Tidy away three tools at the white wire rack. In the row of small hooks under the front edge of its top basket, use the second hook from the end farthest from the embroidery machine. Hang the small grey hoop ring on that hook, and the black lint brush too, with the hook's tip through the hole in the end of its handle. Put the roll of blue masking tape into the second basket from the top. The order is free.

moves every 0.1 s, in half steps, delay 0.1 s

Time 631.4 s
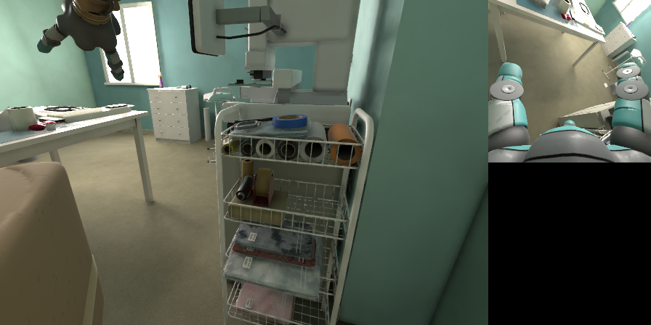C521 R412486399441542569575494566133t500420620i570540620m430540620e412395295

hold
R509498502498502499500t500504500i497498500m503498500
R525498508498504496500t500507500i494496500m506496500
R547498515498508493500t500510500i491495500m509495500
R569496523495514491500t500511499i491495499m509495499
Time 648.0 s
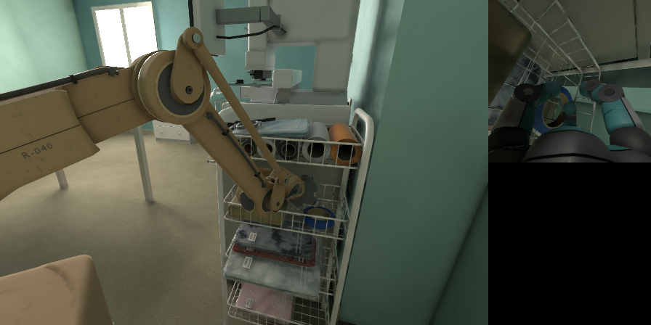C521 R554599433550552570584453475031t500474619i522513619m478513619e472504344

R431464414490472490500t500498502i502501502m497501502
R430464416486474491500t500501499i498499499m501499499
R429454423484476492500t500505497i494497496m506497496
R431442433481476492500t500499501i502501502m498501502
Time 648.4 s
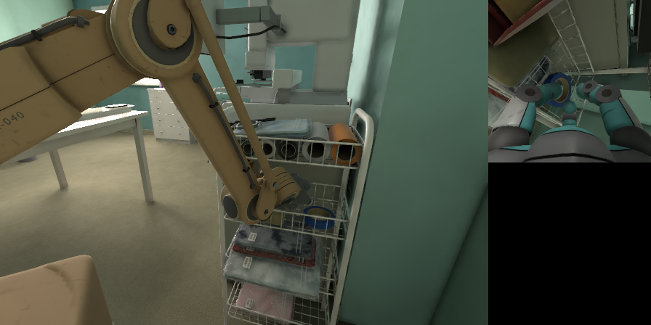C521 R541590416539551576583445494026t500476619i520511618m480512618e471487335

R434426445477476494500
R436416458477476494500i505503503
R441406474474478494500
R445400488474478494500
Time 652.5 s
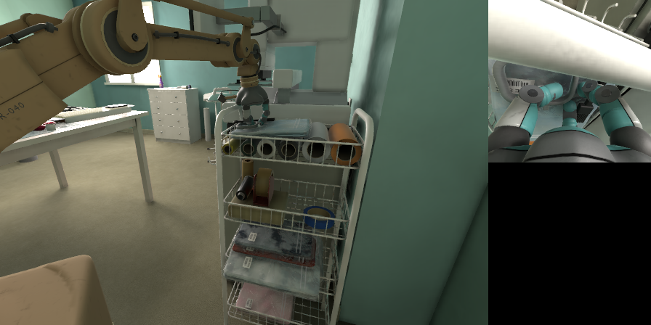C521 R509540457514598512545483587024t500478619i520512620m481511621e447488355

Rt500505500i493496501
Rt500505500m505497498
Rt500505500i495497498m504498498
Rt500505500
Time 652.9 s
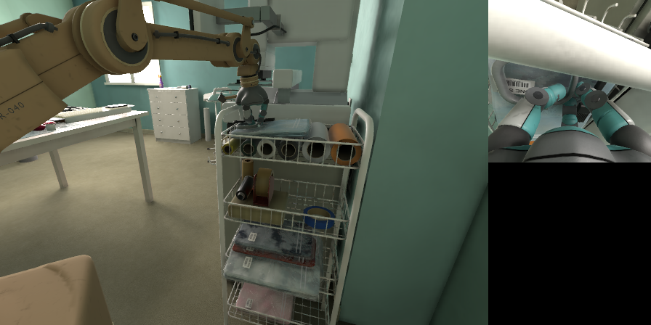C521 R509540457514598512545483587014t500483620i516509623m486508622e447488355

Rt500506500i497498498
Rt500504498i497498498m502499499
Rt500508494i489494493m510494494
Rt500512490i482490488m516491488
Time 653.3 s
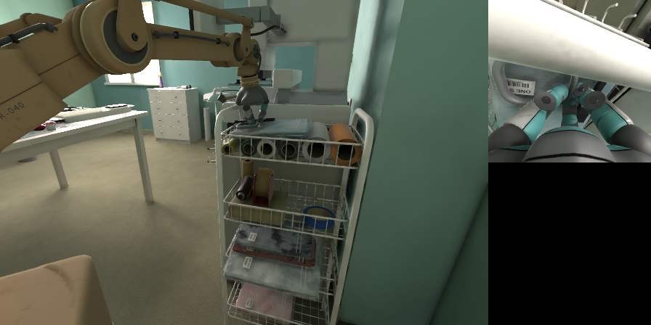C521 R509540457514598512545483587010t500486621i514508622m487508622e447488355

Rt500513490i482489487m517490487
hold
hold
hold
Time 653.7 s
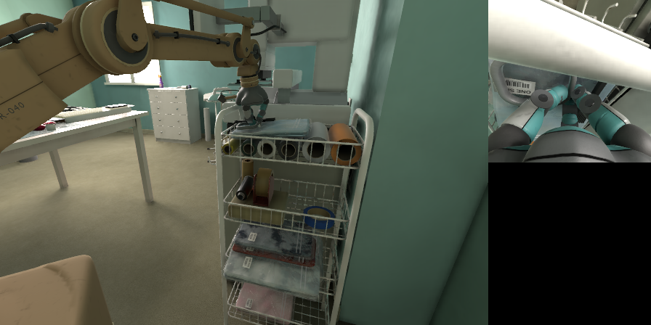C521 R509540457514598512546483587005t500486620i511506621m489506621e447488355

hold
R498492499
R498478493
R501460486
R508448478
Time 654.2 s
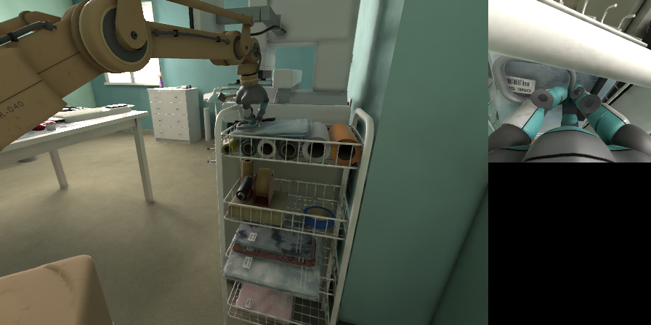C521 R509538456514598512545483587005t500486620i511506621m489506621e447487355

R517446473
R523452472
R522464479
R516476487
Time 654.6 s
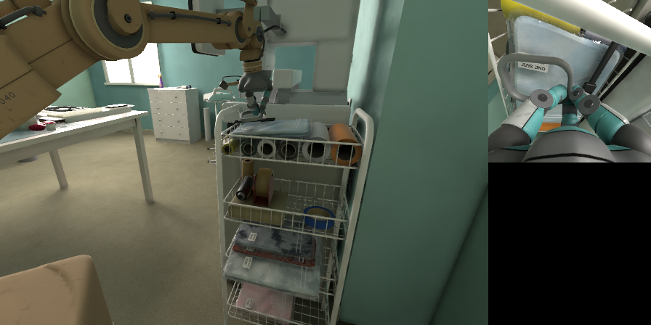C521 R512528451514598512545483587004t500485620i509505620m490506620e448483352

R508488494
hold
hold
hold
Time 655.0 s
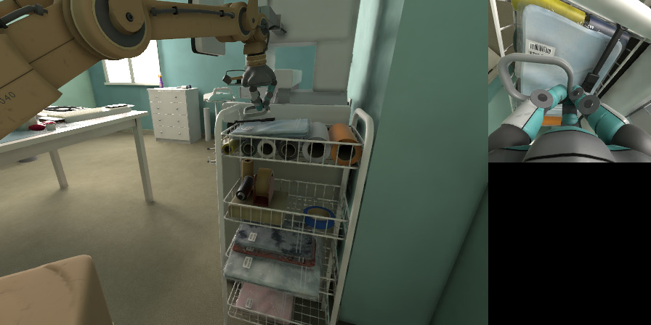C521 R514525449514598512545483587004t500485620i509505620m490506620e449483351

R492494488498494499500
R481488476497486497500
R462480458497478497500
R448478447495470496500
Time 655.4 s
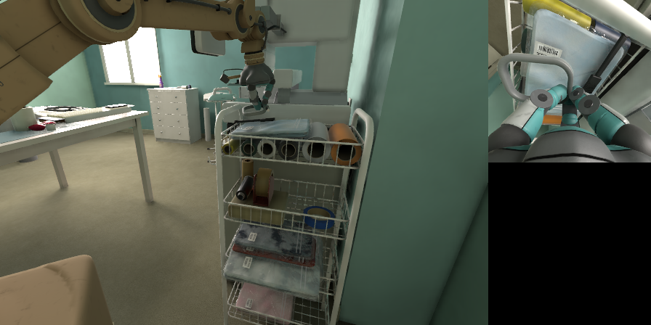C521 R512523446514598512539483590004t500485620i509505620m490506620e447478348

R429478438492462494500
R415480440491458492500
R404488446491456492500
R401494454488456493500
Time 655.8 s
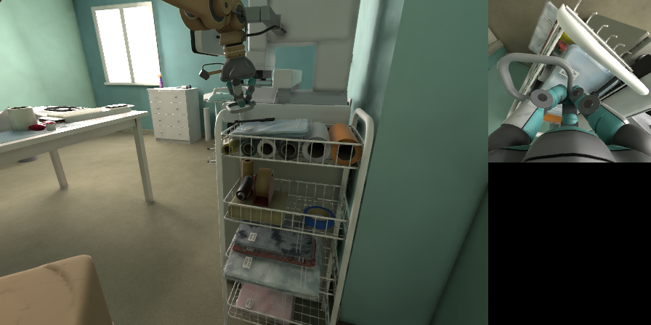C521 R496519434516598512513486598004t500485620i509505620m490506620e436459335

R397502464488454493500
R394510474486454491500
R392520486485450490500
R396528497485448490500
